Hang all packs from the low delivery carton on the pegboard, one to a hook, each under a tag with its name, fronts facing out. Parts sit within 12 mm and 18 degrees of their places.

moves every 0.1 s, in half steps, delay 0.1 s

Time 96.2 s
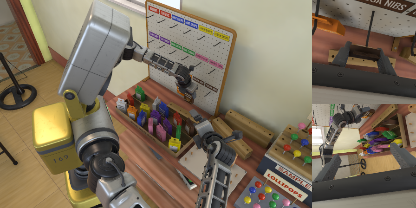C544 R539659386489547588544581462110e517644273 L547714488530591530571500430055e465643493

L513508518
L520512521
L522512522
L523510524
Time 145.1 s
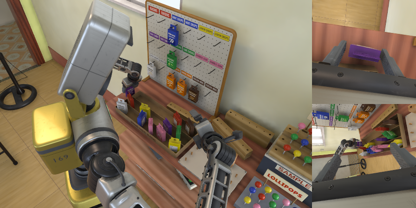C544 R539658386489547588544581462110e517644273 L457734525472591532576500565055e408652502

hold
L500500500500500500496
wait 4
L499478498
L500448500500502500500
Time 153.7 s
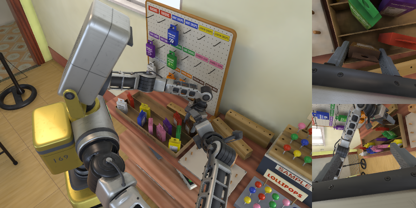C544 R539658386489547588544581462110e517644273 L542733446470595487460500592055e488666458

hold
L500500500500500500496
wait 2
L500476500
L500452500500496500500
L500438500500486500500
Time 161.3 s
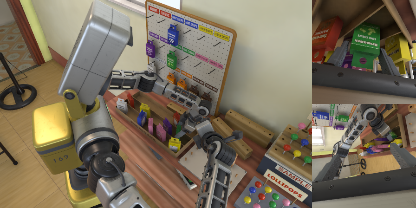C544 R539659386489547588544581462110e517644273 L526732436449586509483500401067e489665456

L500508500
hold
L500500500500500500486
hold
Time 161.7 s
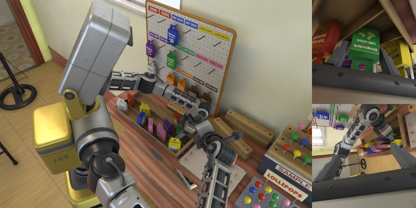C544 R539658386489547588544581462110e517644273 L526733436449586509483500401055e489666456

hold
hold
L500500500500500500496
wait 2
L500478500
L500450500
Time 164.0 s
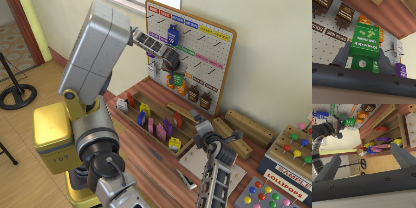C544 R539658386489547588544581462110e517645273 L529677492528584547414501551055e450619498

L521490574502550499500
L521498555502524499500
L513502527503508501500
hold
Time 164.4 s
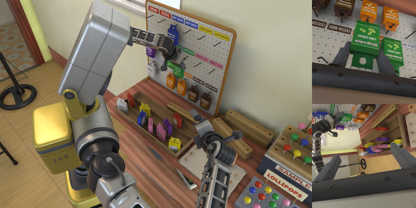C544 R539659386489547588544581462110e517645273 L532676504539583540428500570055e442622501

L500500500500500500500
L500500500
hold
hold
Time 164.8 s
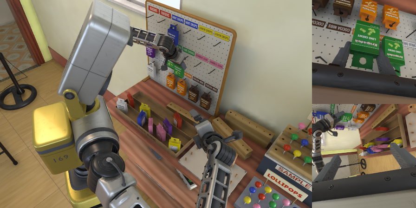C544 R539658386489547588544581462110e517645273 L533676504539583540428500570055e442622501

L503498501504500496500
L504494503511500490500
L504494504513500487500
L506492508515500486500
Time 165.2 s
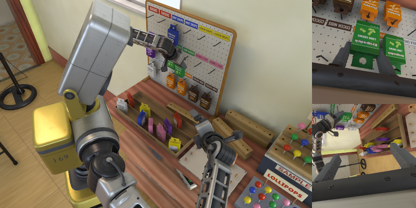C544 R539658386489547588544581462110e517645273 L533675504544578545428500570055e441623501

L510494511515500486500
L513496512513500487500e500500500
L514500515e504496498
L516504519500500500500
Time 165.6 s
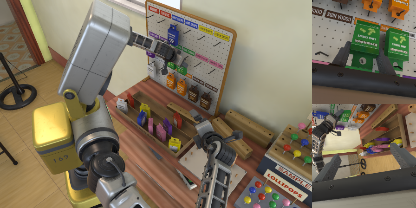C544 R539659386489547588544581462110e517645273 L536675507550570551428500570055e441623502

L517508516493500508500
L515510513488502513500
L513508513487500513500
L512508514487500511500
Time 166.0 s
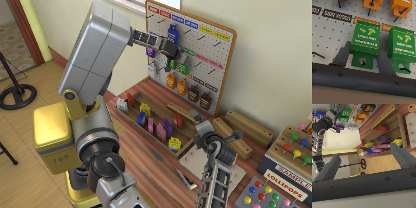C544 R539658386489547588544581462110e517645273 L539677510545577546428500570055e445623500

L506504508492500506500
hold
L500500500
hold
L500500500500500500512
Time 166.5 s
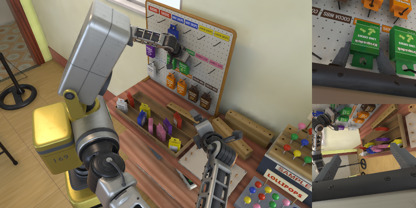C544 R539658386489547588544581462110e517645273 L540677511543579543429500570055e446623500

hold
hold
hold
hold
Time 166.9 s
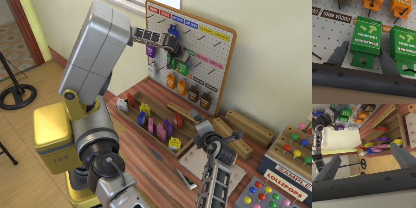C544 R539658386489547588544581462110e517645273 L540677511543579543429500570067e446623500

hold
hold
L486510485
L467520465499500503500
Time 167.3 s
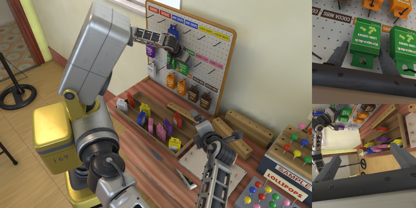C544 R539659386489547588544581462110e517645273 L540677511543579543429500570067e446623500

L445536436493504508500
L436550411484508517500
L446566391468516534500e508500498
L462572378456524551500
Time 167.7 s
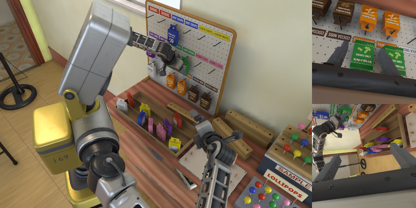C544 R539658386489547588544581462110e517645273 L528686496537586535432500573067e443624501

L484576374453528562500
L499578377453528563500
L509580388458528563500
L513578402462526559500
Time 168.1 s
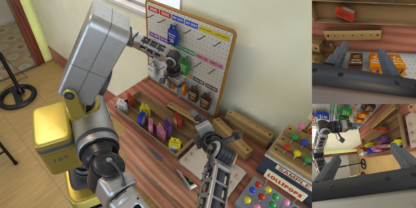C544 R539659386489547588544581462110e517645273 L525700473503600504446499584067e458627496

L513570431474518542500
L508556462488508521500e552540456
L504532487496502506500
hold
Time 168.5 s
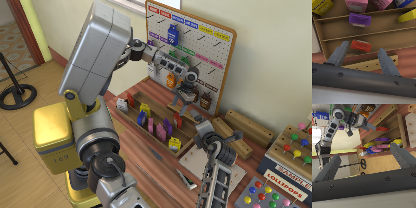C544 R539659386489547588544581462110e517645273 L527715458471595487458500591067e477639483

L501500502500500500500
hold
hold
L500522500500502500500
L500546500500504500500
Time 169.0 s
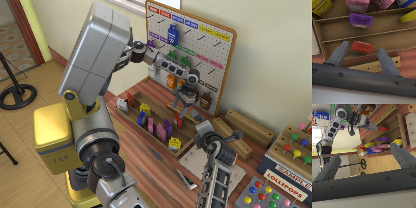C544 R539658386489547588544581462110e517645273 L527717457470594486458500591067e478641482

L500560500
L500560500
L500552500
L500538500
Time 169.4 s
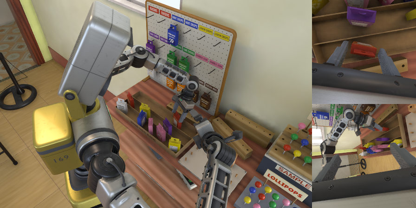C544 R539659386489547588544581462110e517645273 L527729457469594487460500592067e480649479

L500520500
hold
hold
L500500500501500497486
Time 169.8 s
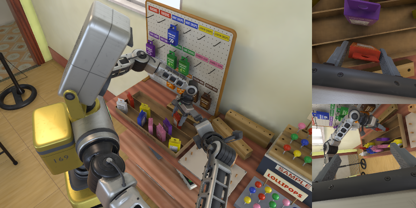C544 R539658386489547588544581462110e517645273 L527733457470594487460500592067e480650479

L501500502
L501500502500500500500
hold
hold
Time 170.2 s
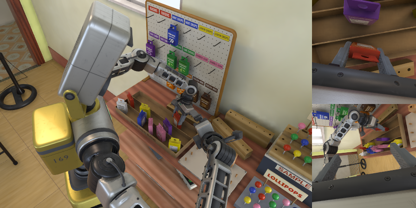C544 R539659386489547588544581462110e517645273 L527733457470595487460500592055e480650479

L499500498500500500496
hold
hold
hold
L500474500e502480504
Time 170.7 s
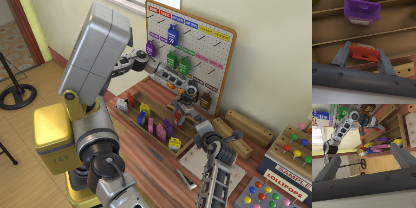C544 R539659386489547588544581462110e517645273 L527733457470595487460500592055e480650479

L499442503500498500500e496460513
L490408512500488500500e476442532
Re500496500 L478388522500476500500e456436546
L466386535500448500500e429434560
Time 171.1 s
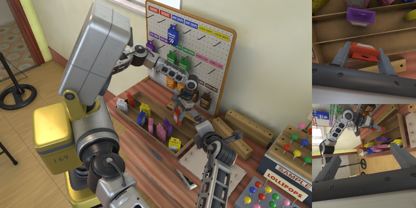C544 R539658386489547588544581462110e517644273 L526719459471595485454500589055e475639485

L456398542499424503500e411444563
L455410549498410501500e396456561
L456418551498406501500e392464552
L455424554498406501500e389472542
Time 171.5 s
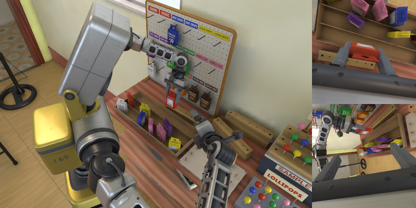C544 R539658386489547588544581462110e517645273 L518700467482595474419500558055e460630496

L455426558501408502500e388480531
L456428560501406502500e388488522
L456430564499406503500e391496514
L455432567498406501500e403500506
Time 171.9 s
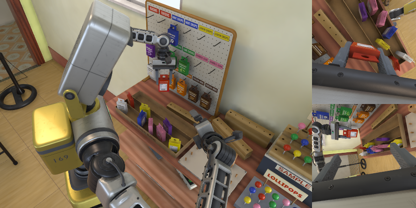C544 R539659386489547588544581462110e517644273 L508682481506595468401501484055e430626504

L455434572500408500500
L456434573501408502500
L457434575499406503500
L458436577501406502500
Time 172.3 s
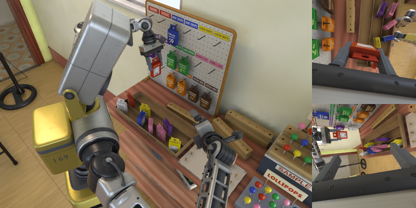C544 R539659386489547588544581462110e517644273 L499669494523594477428501431055e416628504

L457438580501406502500
L457438584500406500500
L459440588500406500500
L463442592500406500500
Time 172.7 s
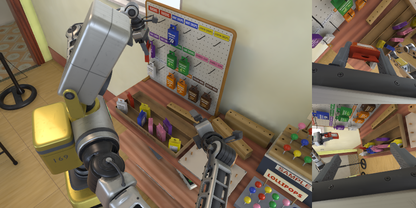C544 R539658386489547588544581462110e517644273 L490655511533594496489500401055e407631503

L468444597501406502500
L479446606501414502500e530460501
L491450612500426500500e543450501
L510466596502450499500e552452501
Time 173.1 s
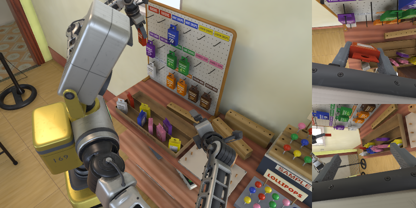C544 R539658386489547588544581462110e517644273 L483642535526595518559499419055e412624503

L524488566503476501500e549466500
L521498534e530480498
L510500511
hold
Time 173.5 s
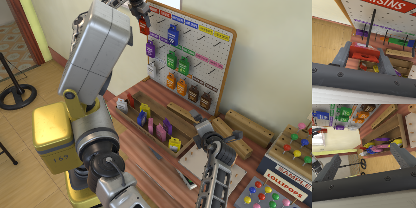C544 R539659386489547588544581462110e517644273 L486639547522595523572500430055e418620502

hold
L509506509
L518510518
L522512522
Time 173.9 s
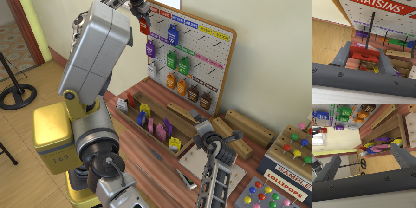C544 R539658386489547588544581462110e517644273 L487640549523595523571500430055e420619502

L523510524
L522510522
L520510521502500499500
L513506512
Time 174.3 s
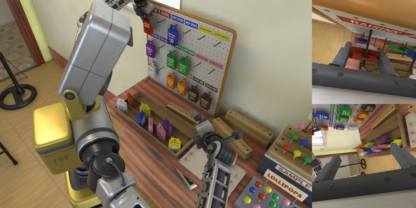C544 R539658386489547588544581462110e517644273 L492642553523595523571500430055e426617502

hold
L500498500
hold
L500500500500500500512
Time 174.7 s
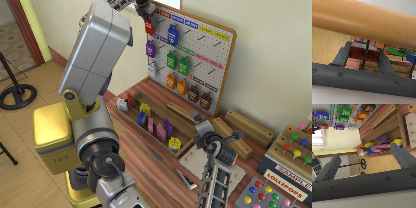C544 R539658386489547588544581462110e517644273 L493642555523594524571500430055e427617502

hold
hold
hold
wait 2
L482500482
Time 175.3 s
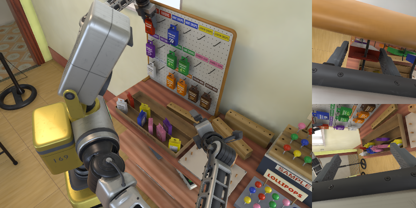C544 R539659386489547588544581462110e517644273 L493643554523594524571500430067e426617502

L464502460500504500500
L453514428499520498500
L451528402499542498500
L464538397499566498500
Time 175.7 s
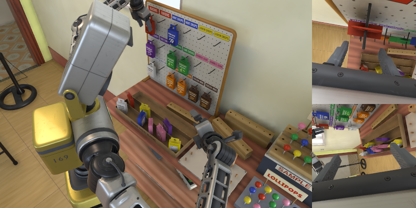C544 R539658386489547588544581462110e517644273 L484645540527594520560500420067e411626503

L481544404500584500500
L494548411500592500500
L500548415499594498500
L504548418498594496500
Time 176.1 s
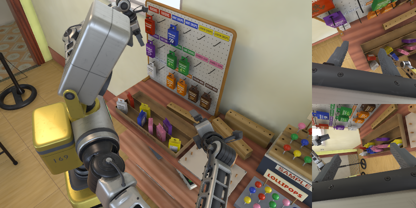C544 R539659386489547588544581462110e517644273 L482655521535594501500501400067e401636501

L502550419497592499500
L503552420497592499500
L504552422497592499500
L504552422498592496500
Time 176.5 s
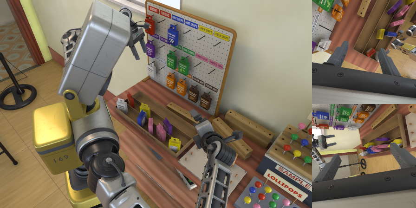C544 R539659386489547588544581462110e517644273 L482666504528593477437500422067e400637501

L505552424498592496500
Re502500499 L504554427497592499500e534476510
L505554428497592499500e546472511
L506552432497590499500e555470511
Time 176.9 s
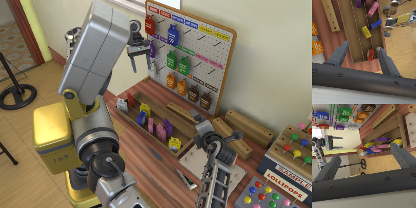C544 R539658386489547588544581462110e517645273 L483677488508592463402500479067e407633503

L505554433497590499500e570474510
L506554437497592499500e580474507
L506556437498592501500e587476504
L510556439498590501500e597484498
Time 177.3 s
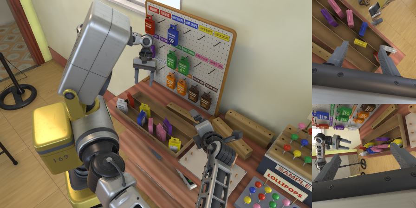C544 R539659386489547588544581462110e517645273 L484689474482592465411500545067e424628504

L511556441498590501500e603490491
L512556443498590501500e604494484
L513558442498590501500e608504475
L518566437498586501500e611516467
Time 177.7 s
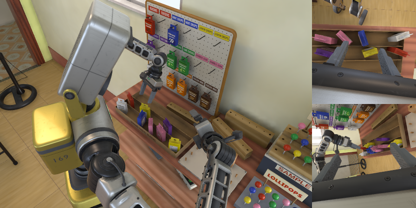C544 R539659386489547588544581462110e517645273 L487702461462591483458499591067e447627501

L522572436498578501500e612522455
L520564445498552501500
L515550459500524500500
L507526479
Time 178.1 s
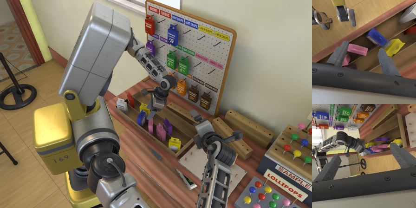C544 R539659386489547588544581462110e517645273 L490714451457590499497500600067e463631494

L503510492499500498500
hold
hold
L501522502
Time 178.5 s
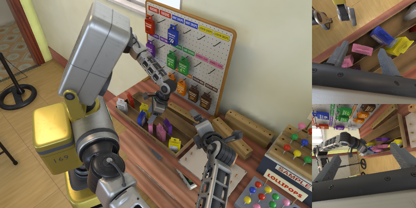C544 R539658386489547588544581462110e517645273 L491716449458591499498500600067e467633492

L501544502
L498558501
L500560500
L500552500e512522492
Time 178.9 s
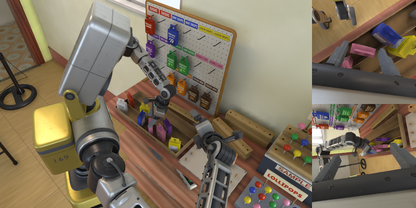C544 R539659386489547588544581462110e517645273 L491727449457591499498500600067e469640491

L500538500
L500520500
hold
hold
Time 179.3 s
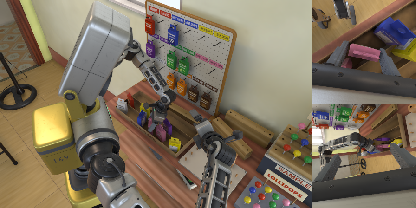C544 R539658386489547588544581462110e517645273 L491733449458591499498500600067e470642489

L500500500500500500486
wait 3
L500500500500500500496
hold
hold
L500474500
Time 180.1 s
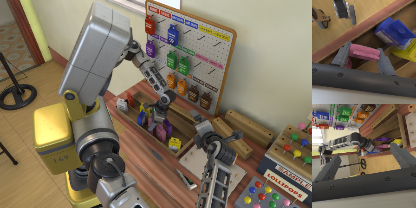C544 R539659386489547588544581462110e517645273 L491733449458591499498500600055e470642489

L502444499500498500500
L502406499500492500500
L504382498500480500500e467438519
L507390496500452500500e459442521
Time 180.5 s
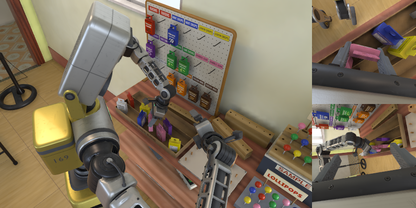C544 R539659386489547588544581462110e517645273 L491718449458591497494500600055e465632493

L513412494501426502500e453458521
L518430496499412503500e445478525
L525438496498408501500e443482524
L530444501500408500500e445482521
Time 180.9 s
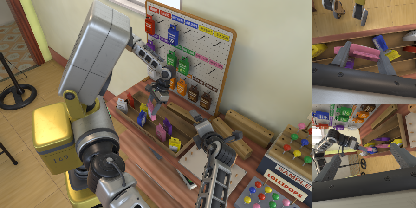C544 R539659386489547588544581462110e517645273 L494701448464591479450500587055e457627497

L533446504500408500500e447480515
L539448507500408500500e448482512
L545452513500408500500e455486509
L547456519500408500500e461486506
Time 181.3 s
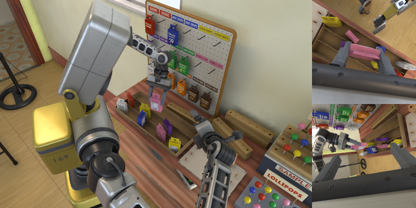C544 R539659386489547588544581462110e517645273 L501689448486591460406500535055e445623500

L550460524500406500500e466484504
L553464530500406500500e473482500
L555468533500408500500e480476496
L555476538500408500500e489482496
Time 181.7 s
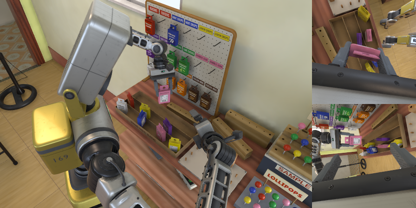C544 R539659386489547588544581462110e517645273 L513680454517591461408500460055e437618501

L555480542500406500500e498488496
L555484547500406500500e509490496
L553486547500406500500e519488493
L551490548500406500500e530480487
